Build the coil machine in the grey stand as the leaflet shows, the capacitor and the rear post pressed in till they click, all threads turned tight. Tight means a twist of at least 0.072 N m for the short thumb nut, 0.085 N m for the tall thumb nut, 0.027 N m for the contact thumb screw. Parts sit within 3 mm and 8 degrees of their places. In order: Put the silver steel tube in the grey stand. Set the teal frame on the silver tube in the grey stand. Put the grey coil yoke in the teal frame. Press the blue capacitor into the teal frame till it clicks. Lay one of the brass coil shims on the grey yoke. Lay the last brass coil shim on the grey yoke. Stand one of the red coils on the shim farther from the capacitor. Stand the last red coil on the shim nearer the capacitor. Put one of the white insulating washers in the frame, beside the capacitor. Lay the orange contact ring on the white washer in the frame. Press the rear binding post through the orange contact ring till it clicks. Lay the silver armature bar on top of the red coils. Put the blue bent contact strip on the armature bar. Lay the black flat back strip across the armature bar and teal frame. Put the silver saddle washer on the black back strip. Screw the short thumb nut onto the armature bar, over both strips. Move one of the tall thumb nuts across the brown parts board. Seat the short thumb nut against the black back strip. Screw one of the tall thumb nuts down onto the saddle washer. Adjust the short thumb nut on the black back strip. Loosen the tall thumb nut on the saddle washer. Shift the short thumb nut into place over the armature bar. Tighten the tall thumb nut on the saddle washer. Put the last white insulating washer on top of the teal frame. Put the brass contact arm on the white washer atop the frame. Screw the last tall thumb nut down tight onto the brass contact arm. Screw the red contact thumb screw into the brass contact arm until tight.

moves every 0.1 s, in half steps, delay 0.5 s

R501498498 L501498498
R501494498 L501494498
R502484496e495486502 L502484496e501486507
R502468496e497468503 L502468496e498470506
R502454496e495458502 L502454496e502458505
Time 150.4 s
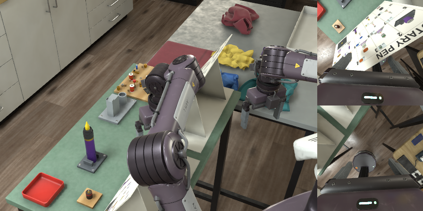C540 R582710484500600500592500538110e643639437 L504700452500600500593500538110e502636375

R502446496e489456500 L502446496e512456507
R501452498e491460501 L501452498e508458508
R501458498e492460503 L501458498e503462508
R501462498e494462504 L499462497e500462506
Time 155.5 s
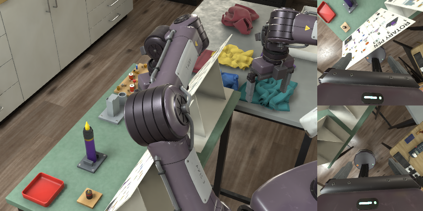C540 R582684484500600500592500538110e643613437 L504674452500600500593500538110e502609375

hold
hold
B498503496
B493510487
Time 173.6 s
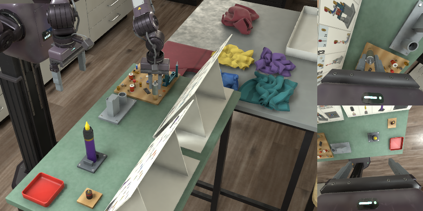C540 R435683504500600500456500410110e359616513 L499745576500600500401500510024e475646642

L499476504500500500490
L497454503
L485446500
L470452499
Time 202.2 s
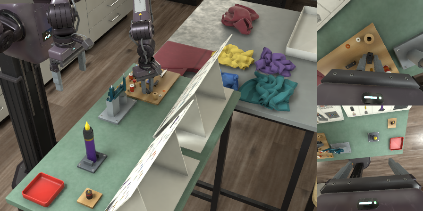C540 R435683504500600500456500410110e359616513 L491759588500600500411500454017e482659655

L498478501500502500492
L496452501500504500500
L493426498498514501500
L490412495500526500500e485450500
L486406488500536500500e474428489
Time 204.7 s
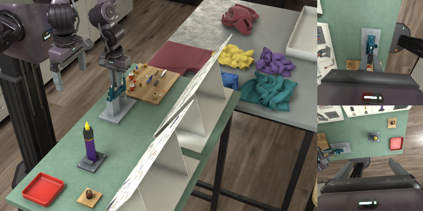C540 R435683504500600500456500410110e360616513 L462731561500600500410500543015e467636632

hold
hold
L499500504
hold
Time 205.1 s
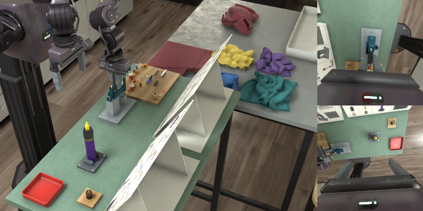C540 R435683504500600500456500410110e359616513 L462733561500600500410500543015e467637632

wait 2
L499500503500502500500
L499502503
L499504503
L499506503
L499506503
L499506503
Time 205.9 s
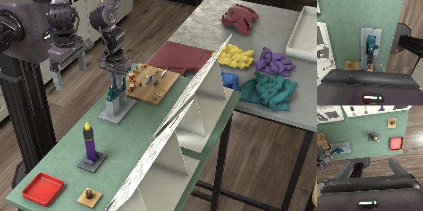C540 R435683504500600500456500410110e359616513 L462733561500600500410500543015e467637632

L499506504
L499504504
hold
L499500503
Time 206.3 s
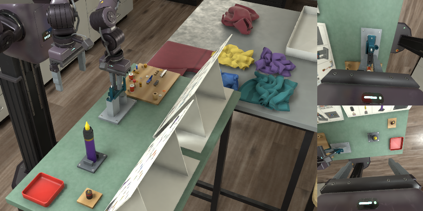C540 R435683504500600500456500410110e359616513 L462734561500600500410500544015e467638632

hold
hold
hold
L499498503500502500510
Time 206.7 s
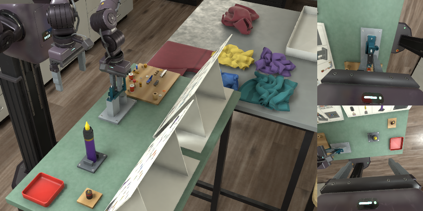C540 R435683504500600500456500410110e359616513 L462735561500600500410500544015e468639632

L499498503500502500507
hold
hold
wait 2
L499486503
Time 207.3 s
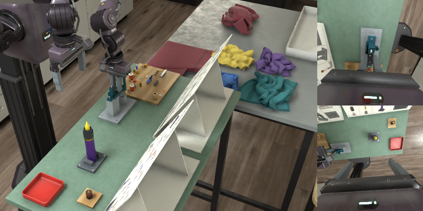C540 R435683504500600500456500410110e359616513 L462736561500600500410500545015e468639631

L499464503
L499442504
L499426504
L500426515500496500497
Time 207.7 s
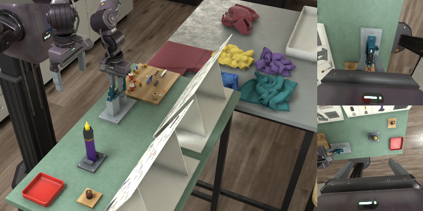C540 R435683504500600500456500410110e359616513 L462736561500600500411500545022e468639631

L504444534500490500500
L511470562500482500500e507484555
L519494586500474500500e511484574
L521512598500466500500e512492584
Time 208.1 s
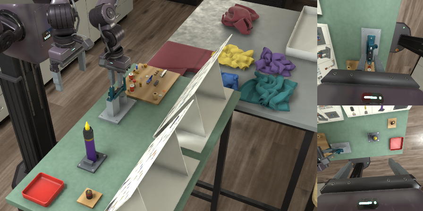C540 R435683504500600500456500410110e359616513 L462728561500600500411500545022e466635633

L519524599500460500500e516506583
L517530595500458500500e518520578
L517532587500460500500e519526574
L516536583503460501500e515530569
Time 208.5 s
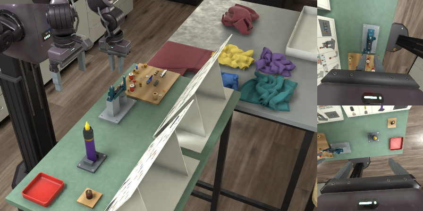C540 R435683504500600501456500410110e360616513 L464716568500600500407500538022e466630642

L515538581503458501500e508530567
L515540581500458500500e505532568
L515542581499458498500
L516546583500458500500
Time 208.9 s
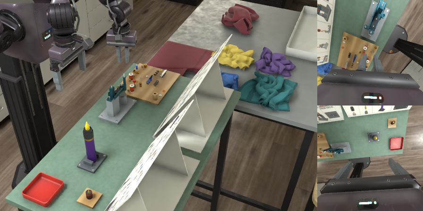C540 R435683504500600500456500410110e360616513 L468721589500600499400501509019e469630662

L516552585500460500500
L514554579502466499500
L511554568502474499500
L509548549500482500500
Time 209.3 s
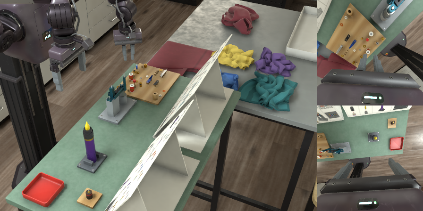C540 R435683504500600500456500410110e360616513 L472730607500600500403500478019e471637678

L504540532500488500500
L502528518
L500512506
hold
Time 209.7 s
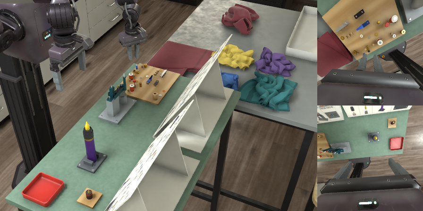C540 R435683504500600500456500410110e360616513 L476741625500600500414500450019e470648694

hold
hold
hold
hold
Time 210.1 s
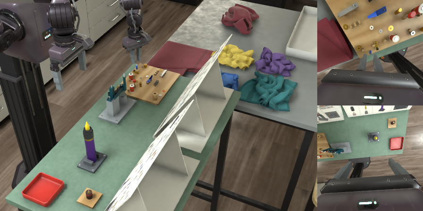C540 R435683504500600500456500410110e360616513 L478751633500600500419500441019e468654701

L497498499
hold
L497498499
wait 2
L498512501
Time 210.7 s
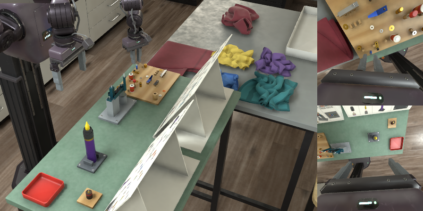C540 R435683504500600500456500410110e360616513 L478751633500600500419500441019e468654701

L497524499
L497524499
L498518501
L496510501e504512499
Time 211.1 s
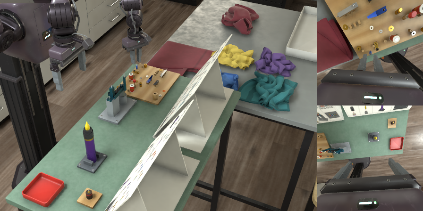C540 R435683504500600500456500410110e360616513 L478751633500600500419500441019e469654700

hold
hold
L498498501499500498481
hold
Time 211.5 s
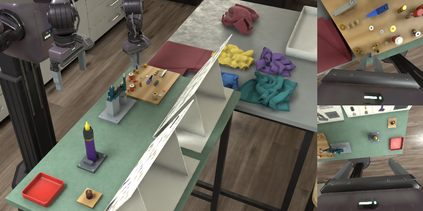C540 R435683504500600500456500410110e360616513 L478755632500600500419500441019e470656699

hold
hold
hold
hold
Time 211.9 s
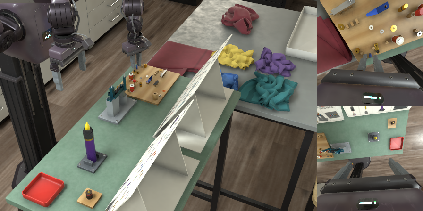C540 R435683504500600500456500410110e360616513 L477756632500600500419500441019e470657699

hold
hold
hold
hold
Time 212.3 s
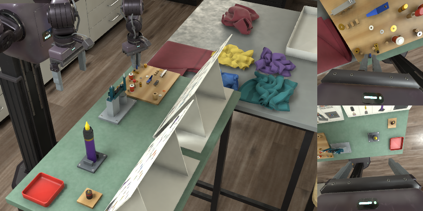C540 R435683504500600500456500410110e360616513 L477756632500600500419500441007e470657699

L497478499
L496458493
L488448468
L480448443
L476448424
L472450412e521454414
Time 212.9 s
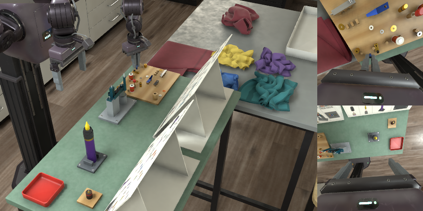C540 R435683504500600500456500410110e360616513 L477756632500600500419500441006e470657699

L469454409
L469456409
L469458409
L469460409e498472406
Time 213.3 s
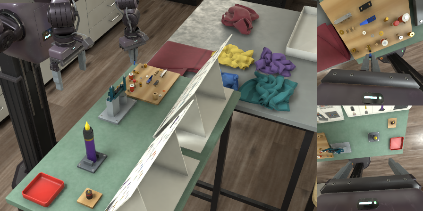C540 R435683504500600500456500410110e360616513 L475745624501600500419501441006e471652695

L471462407e491472406
L470464405e488480407
L468466405e475474407
L469470407e463468409
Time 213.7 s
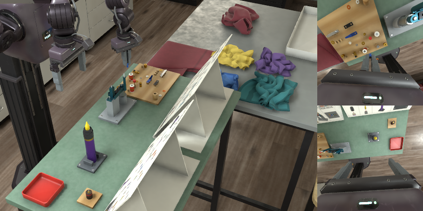C540 R435683504500600500456500410110e360616513 L468734603501600500419501441006e475643675

L472474412e463478415
L473482422e470494424
L478492438e476504438
L486508456e485510452
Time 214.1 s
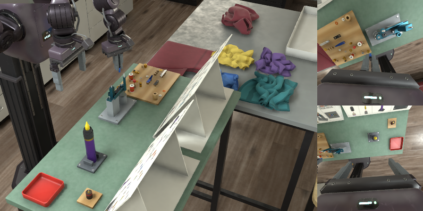C540 R435683504500600500456500410110e360616513 L462726582500600500419500441006e473637655

L493528479
L497544497
L499544503
L499532503500500500500
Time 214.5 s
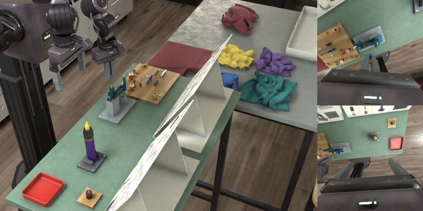C540 R435683504500600500456500410110e360616513 L456722562500600500419501441006e466632636

L499516503e508518493
hold
hold
hold
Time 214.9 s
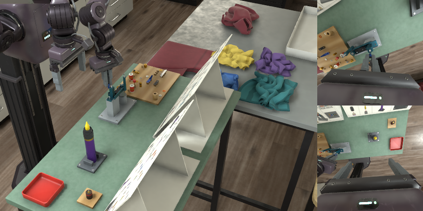C540 R435683504500600500456500410110e360616513 L454729558500600500419500441006e465636629

hold
hold
L500498506
hold
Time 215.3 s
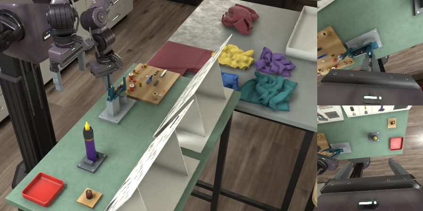C540 R435683504500600500456500410110e359616513 L454732557500600500419500441006e466639628

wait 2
L499502503
L499504503
L499506503
L499506504
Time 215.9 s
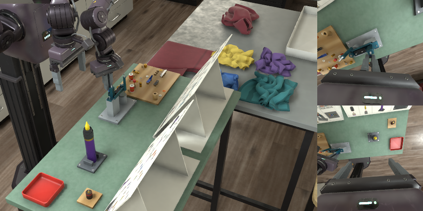C540 R435683504500600500456500410110e360616513 L455732558500600500419500441006e466639628

L499506504
L499506503
L499508503
L499498503
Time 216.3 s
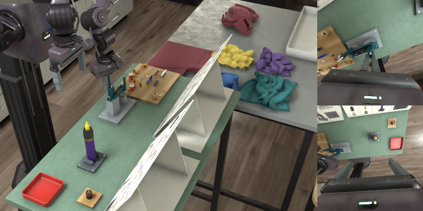C540 R435683504500600500456500410110e360616513 L455733558500600500419500441006e467639628

L501498502
hold
hold
hold
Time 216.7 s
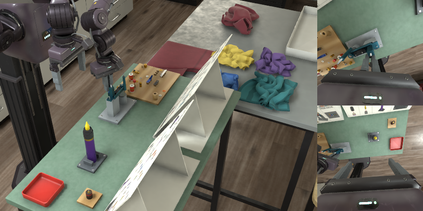C540 R435683504500600500456500410110e360616513 L454734558500600500419500441006e467640628

hold
hold
L499496503
hold
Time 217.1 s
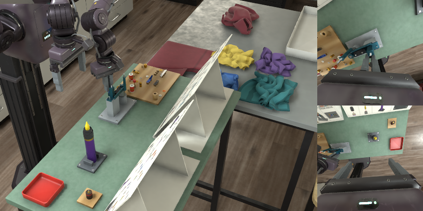C540 R435683504500600500456500410110e360616513 L455734558500600500419500441006e467640628

L499498503
L499502503
L499506503
L499506503
L499506504
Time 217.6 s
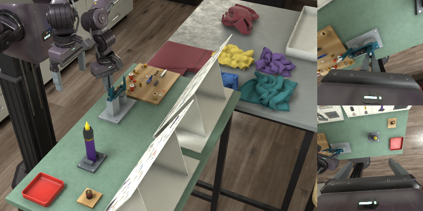C540 R435683504500600500456500410110e359616513 L455733558500600500419500441006e467640628

L499506504
hold
L499498503
hold
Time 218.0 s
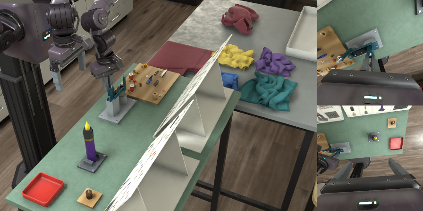C540 R435683504500600500456500410110e360616513 L455734558500600500419500441006e467640628

hold
hold
hold
hold
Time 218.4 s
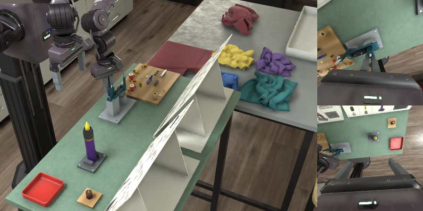C540 R435683504500600500456500410110e360616513 L455735558500600500419500441006e467641628

hold
L499500504
L499504504498500501500
L499506503
L499508503
L499510503
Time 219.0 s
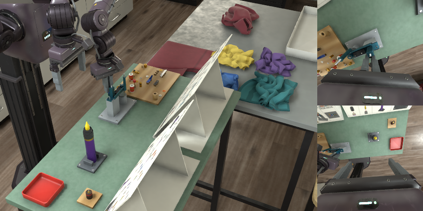C540 R435683504500600500456500410110e360616513 L455735558500600500419500441006e467641627

L499512503
L499514503
L499516504
hold
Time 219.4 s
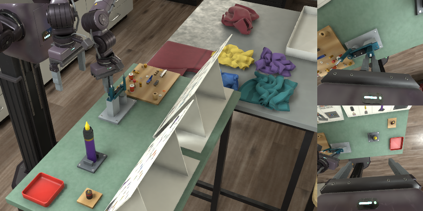C540 R435683504500600500456500410110e360616513 L455735558500600499419500441006e468641628

hold
L501500502500500500500
hold
hold
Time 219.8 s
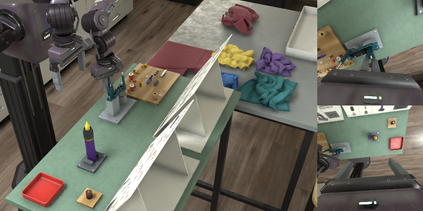C540 R435683504500600500456500410110e360616513 L454735558500600499419500441006e468641628

hold
L499498503
hold
hold
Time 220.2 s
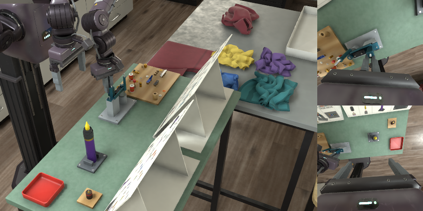C540 R435683504500600500456500410110e360616513 L455735558500600499419500441006e468641628

hold
L499498503500500500510
L499498503500500500508
hold
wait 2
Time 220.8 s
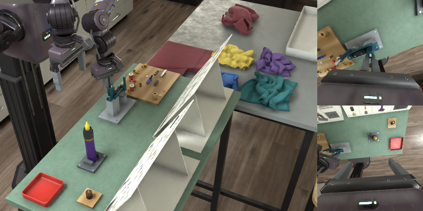C540 R435683504500600500456500410110e360616513 L455735558500600499419500441006e468641628

hold
hold
L497488505
L497472505501500502500
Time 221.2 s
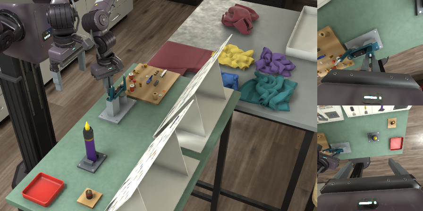C540 R435683504500600500456500410110e359616513 L455735558500600499419500441013e468641628

L499446504
L500422506500500500513
L507422523e480450529
L520440544500504500500e483448547
L532468568500506500500e501468565
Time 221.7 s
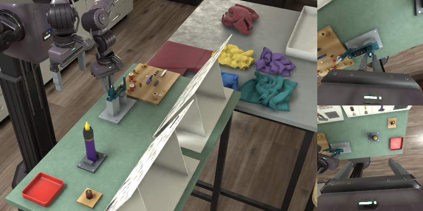C540 R435683504500600500456500410110e359616513 L454733558500600499419500441014e468641628

L542496587500508500500e520492578
L548520594500510500500e525506580
L546534592500510500500
L540544588502512499500
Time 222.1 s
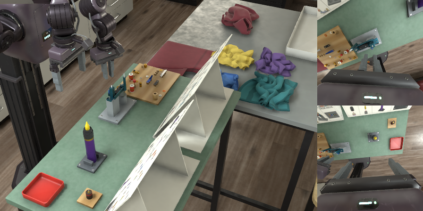C540 R435683504500600501456500410110e359616513 L456718561500600499419499442016e465633633

L540552586502512499500
L537560578500510500500
L534568573500510500500
L527570561500508500500
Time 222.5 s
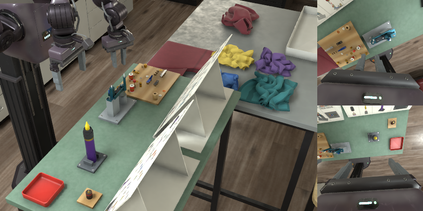C540 R435683504500600500456500410110e360616513 L466719579500600499415499447027e468629650

L521568548500506500500
L513560529
L505548515502502499500
L500528506
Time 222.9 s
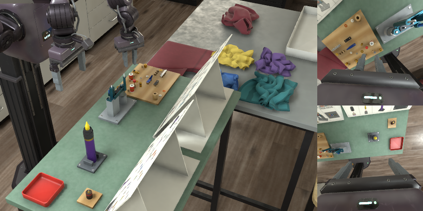C540 R435683504500600500456500410110e359616513 L474729595500600499411499454027e472636667

L499510503
hold
hold
hold
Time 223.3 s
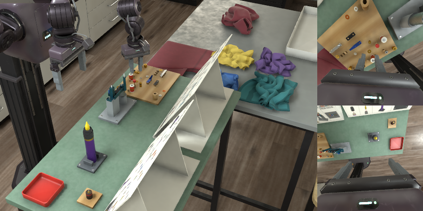C540 R435683504500600500456500410110e359616513 L479745606499600499409499458027e476644673

hold
L497498499
hold
hold
hold
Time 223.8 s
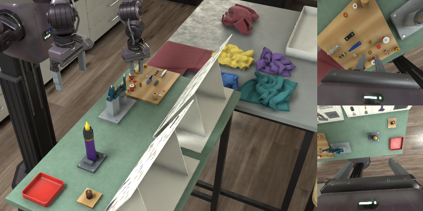C540 R435683504500600500456500410110e359616513 L479749606499600500409499459027e477646673

L499514503
L499528503
L498534501
L500534500
L500530500497502499500
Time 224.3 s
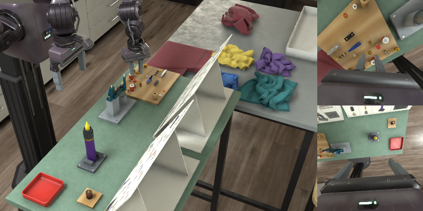C540 R435683504500600500456500410110e360616513 L479748606499600500409499459027e477646672

L499524503
L497516503e506518498
L498508501e506520498
L498506501
